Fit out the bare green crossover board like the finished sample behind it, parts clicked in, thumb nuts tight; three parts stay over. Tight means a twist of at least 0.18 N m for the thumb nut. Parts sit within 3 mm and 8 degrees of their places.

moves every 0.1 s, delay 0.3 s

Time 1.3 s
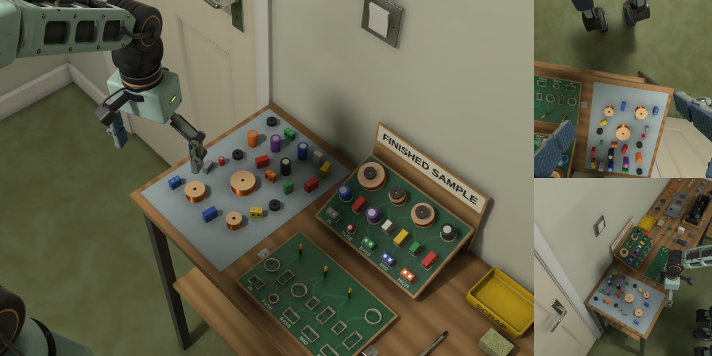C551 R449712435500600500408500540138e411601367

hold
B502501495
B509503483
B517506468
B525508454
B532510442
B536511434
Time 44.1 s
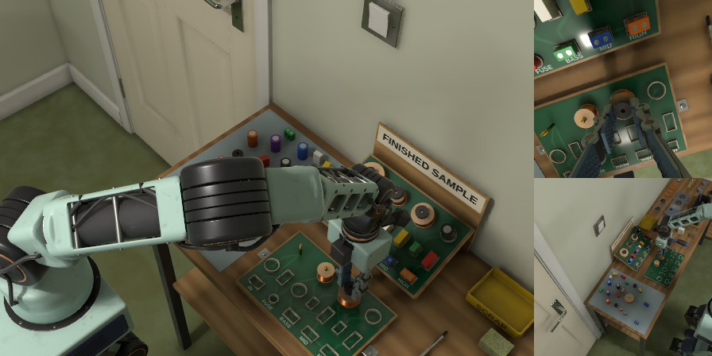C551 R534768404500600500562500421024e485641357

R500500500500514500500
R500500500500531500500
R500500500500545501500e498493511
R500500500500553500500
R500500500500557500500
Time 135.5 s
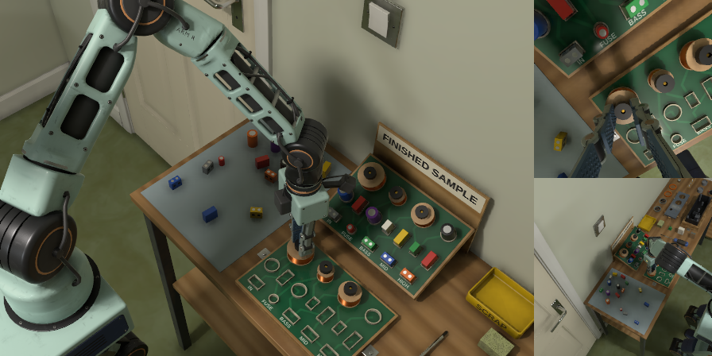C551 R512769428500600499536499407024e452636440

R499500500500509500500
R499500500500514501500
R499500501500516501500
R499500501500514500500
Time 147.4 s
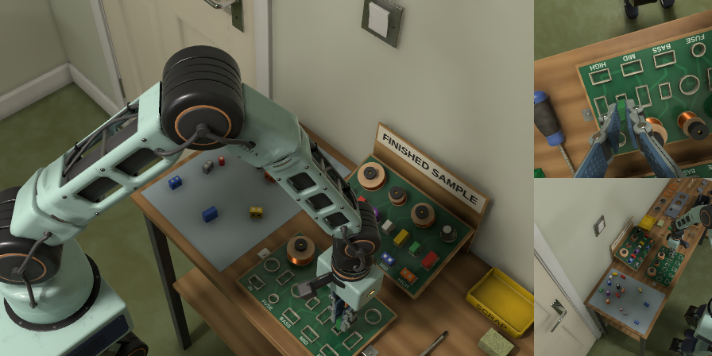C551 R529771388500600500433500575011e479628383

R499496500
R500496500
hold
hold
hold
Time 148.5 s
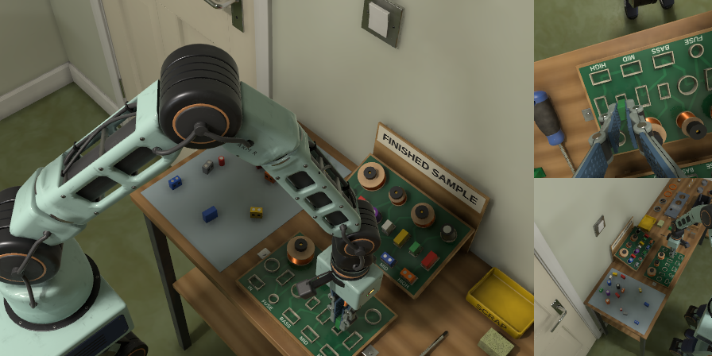C551 R529770388500600500433500575011e478628383

R500511500
R501501500
hold
hold
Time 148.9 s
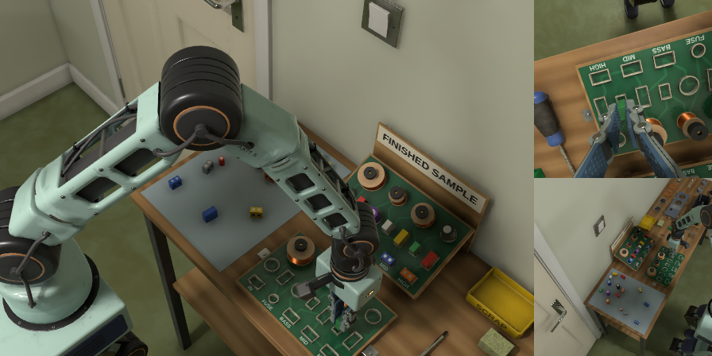C551 R529771388500600501433500575011e479628383

hold
hold
hold
R499498501
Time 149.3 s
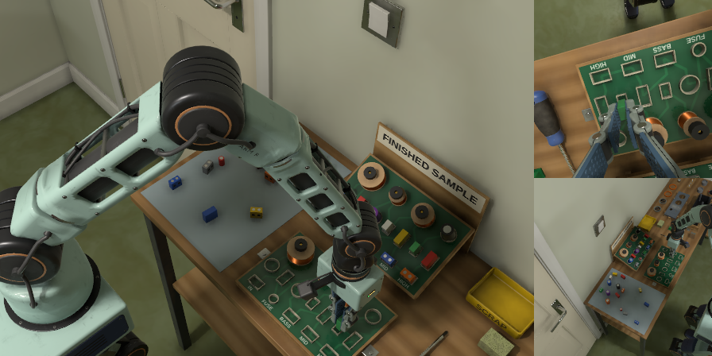C551 R529771387500600500433500575011e479628383

R499496501
R500496500
hold
hold
hold
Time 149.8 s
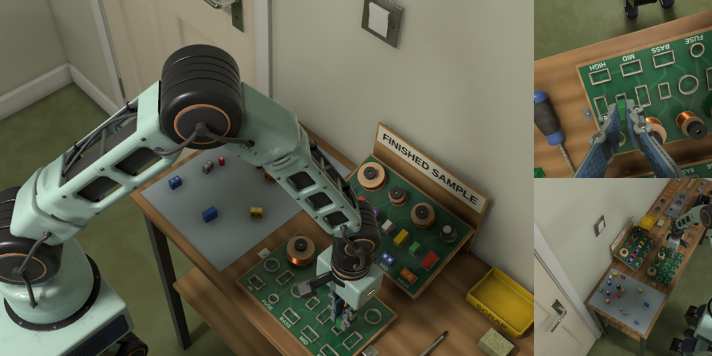C551 R529770388500600500433500575011e478628384

hold
R498500499
R497501498
R498502498
R499503499
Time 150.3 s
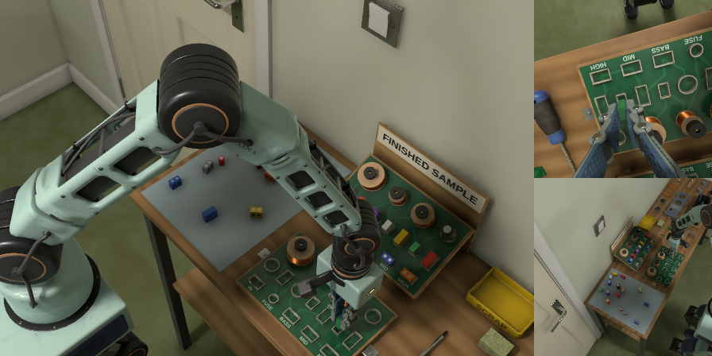C551 R529769388500600500433500575011e478627383

R499504500
R500505500
R500506500
R500506500
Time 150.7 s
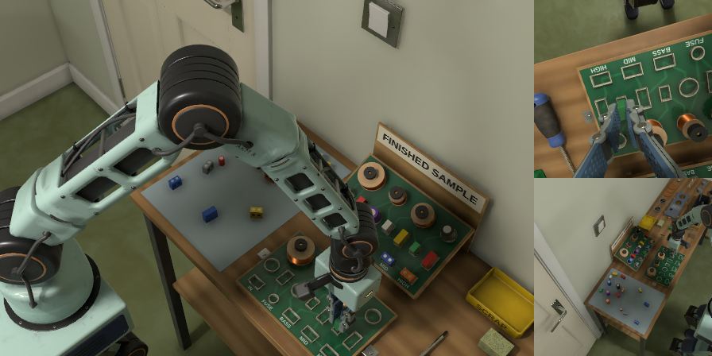C551 R528770387500600500433500575011e478627383

R500506500
R500508500
R500510500
R500510500
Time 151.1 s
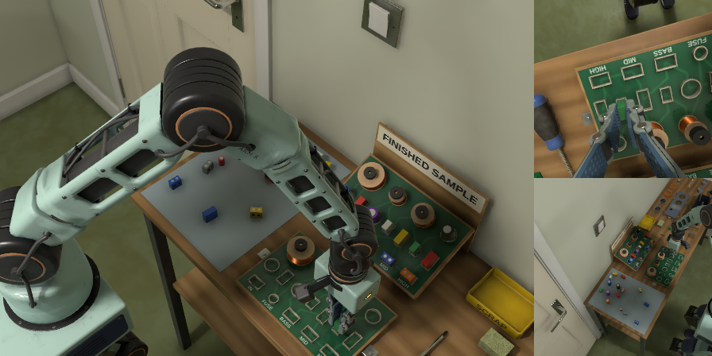C551 R528772387500600500433500575011e479629383

R501501500
R500501500
hold
hold
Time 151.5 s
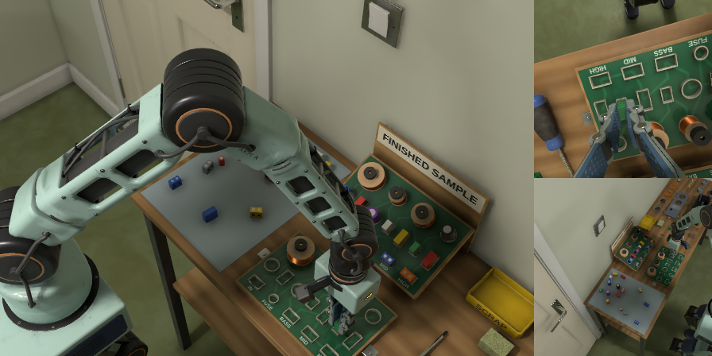C551 R528772387500600500433500575011e480629383

hold
hold
R500501500500500500510
R500501500500500500506
hold
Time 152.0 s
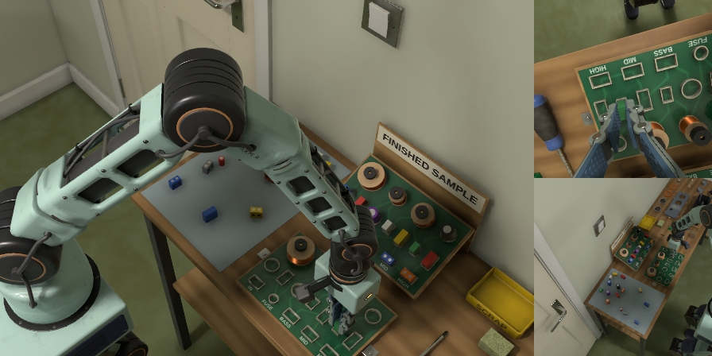C551 R528772387500600500433500575011e479629383

hold
R500497500
R500488500
R499477502
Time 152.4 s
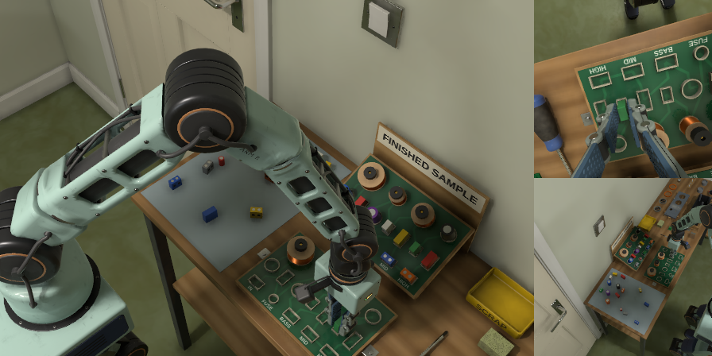C551 R528772387500600500433500575017e479629383

R498468509500501500500
R498466520500501500511
R497476537500501501500
R495489552500502501500
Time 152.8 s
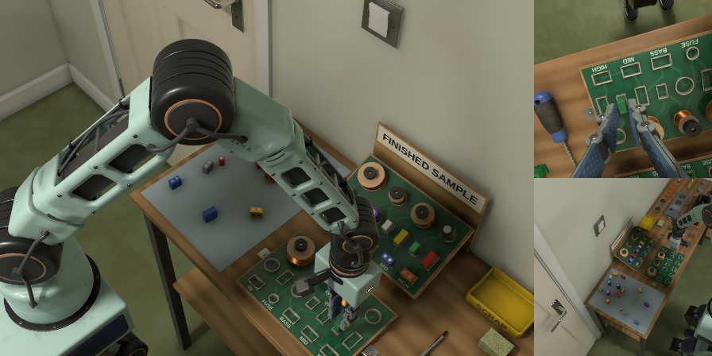C551 R528765388500600500434500575017e476625383

R494497561
R493499564500502500500
R493500564500503500500
R493501564
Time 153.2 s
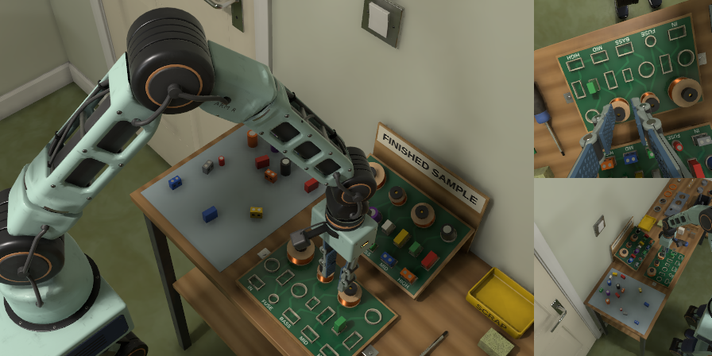C551 R526756405500600500435499576028e470620390

R492501565500502500500
R492500564501502500500
R493500562501502500500
R494503561501502500500
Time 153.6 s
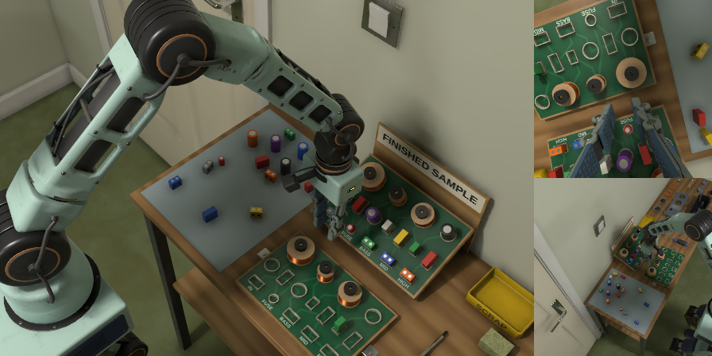C551 R524756434499600500438500578028e468623405

R494513559501502500500
R494521550500502500500
R496524533
R498522517
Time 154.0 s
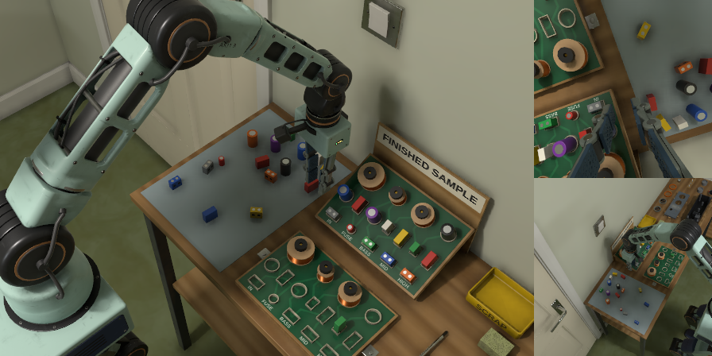C551 R521758461499600500441500580028e467630420

R500513505
hold
hold
hold
